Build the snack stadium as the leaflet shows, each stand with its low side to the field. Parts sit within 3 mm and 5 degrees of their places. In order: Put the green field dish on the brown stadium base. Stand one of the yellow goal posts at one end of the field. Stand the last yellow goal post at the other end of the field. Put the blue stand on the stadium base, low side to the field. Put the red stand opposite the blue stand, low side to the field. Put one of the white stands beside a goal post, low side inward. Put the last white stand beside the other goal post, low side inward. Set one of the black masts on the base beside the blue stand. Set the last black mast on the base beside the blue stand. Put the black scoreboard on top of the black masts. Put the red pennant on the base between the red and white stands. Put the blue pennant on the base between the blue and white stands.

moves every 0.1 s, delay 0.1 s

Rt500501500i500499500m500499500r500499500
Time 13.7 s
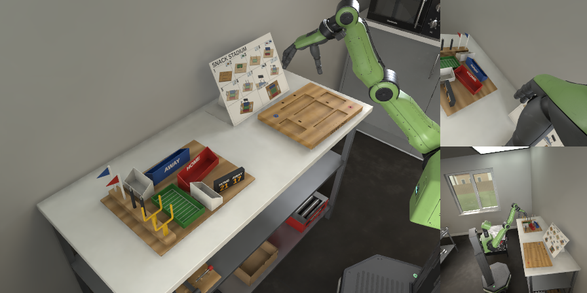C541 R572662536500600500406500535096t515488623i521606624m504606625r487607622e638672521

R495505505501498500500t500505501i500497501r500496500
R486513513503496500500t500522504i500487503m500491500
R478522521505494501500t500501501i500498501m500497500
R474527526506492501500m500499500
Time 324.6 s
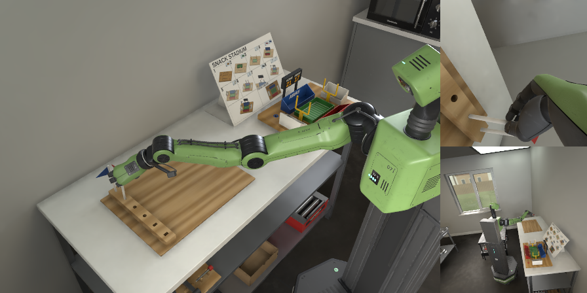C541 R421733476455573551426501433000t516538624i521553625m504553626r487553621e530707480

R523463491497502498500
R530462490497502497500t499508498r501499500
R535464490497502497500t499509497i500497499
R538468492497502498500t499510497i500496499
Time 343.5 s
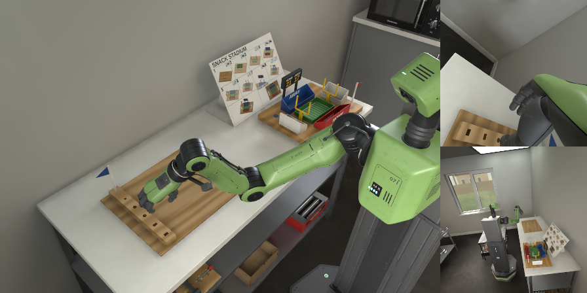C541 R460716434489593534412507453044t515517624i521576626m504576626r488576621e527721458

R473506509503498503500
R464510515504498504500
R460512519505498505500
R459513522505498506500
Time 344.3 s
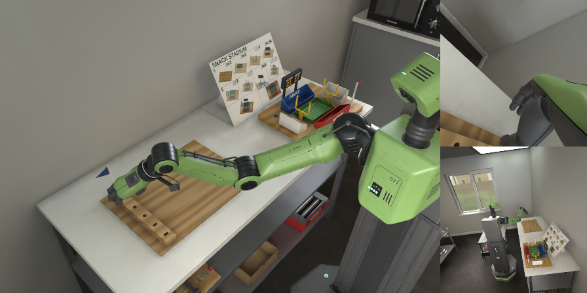C541 R432725450476586544415503448044t515517624i521576626m504576626r488576621e523715465

R468516533506498507500
R471517534506498506500
R475517534506498506500
R480515531505499505500
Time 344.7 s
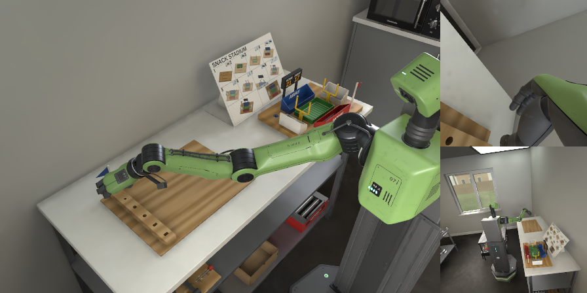C541 R418732464468580550416500446044t515517624i521576626m504576626r488576621e521711470

R485512525504499504500
R492506515
hold
hold
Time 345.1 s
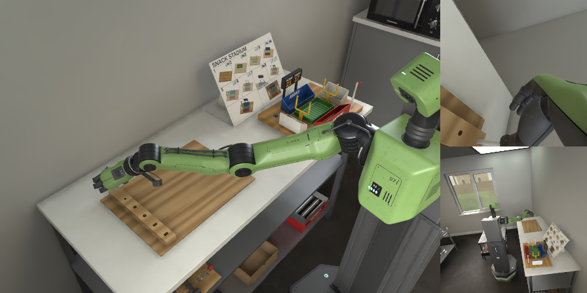C541 R413736473464576554416499445044t515517624i521576626m504576626r488576621e520709473

hold
R497501507501500500500
R493501515
R493500519501501500500
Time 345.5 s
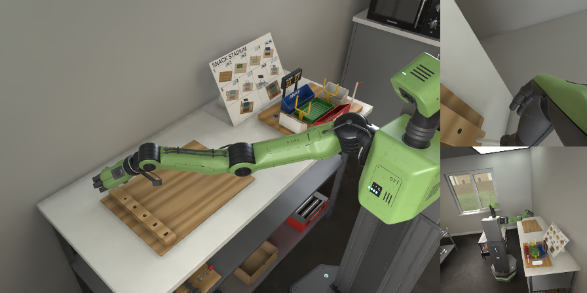C541 R412736475464576554416499445044t515517624i521576626m504576626r488576621e520708473

R496499519501502501500
R499500519501503501500
R500500519501503500500
R501500519501503500500
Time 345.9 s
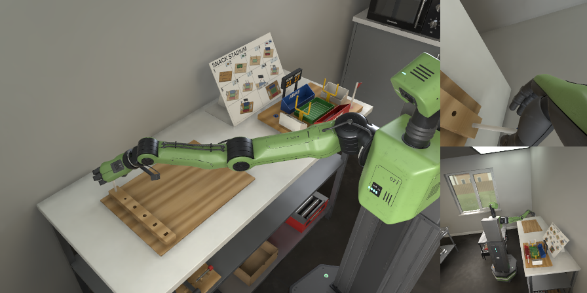C541 R410736483465575556415499448044t515517624i521576626m504576626r488576621e519705476

R501500518500503500500
R501501511500502500500
Rt500504500i500496500m500496500r500497500
R500501498t501506499i500496499m500498499
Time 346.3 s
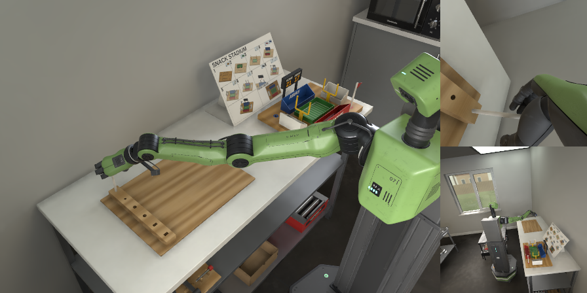C541 R411736489467575558413500451044t515517624i521576626m504576626r488576621e519704478

R500503496500499500500t500504500i500496500m500497500
R500505494t500504500i500496500m500495500r500496500
R500505494500499500500i500495500r500496500
R499504494500499500500t500503500i500494500m500495500r500496500
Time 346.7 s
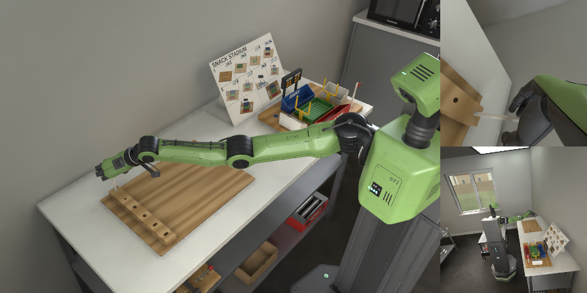C541 R411738487466575557414500450032t515523624i521571626m504571625r488572621e519704478

R499504495500499500500t500503500m500496500r500496500
R500502496t500504500r500496500
R500501498t500501500i500498500m500499500
Rt500505499i500496499m500498499
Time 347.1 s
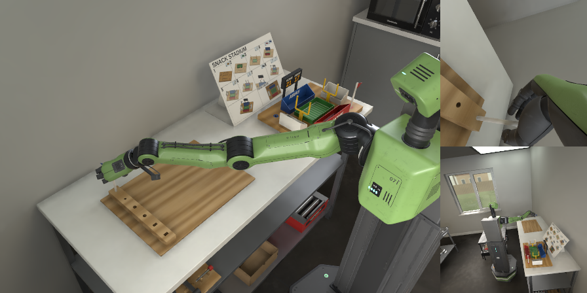C541 R410739486465575557414499449024t515527624i521566626m504566625r488567621e519705477

Rt500501500i500499500m500499500
Rt500502500i500496500m500496500r500497500
Rt500503500i500496500m500496500r500496500
Rt500504500i500495500m500495500
Ri500495500m500495500r500496500
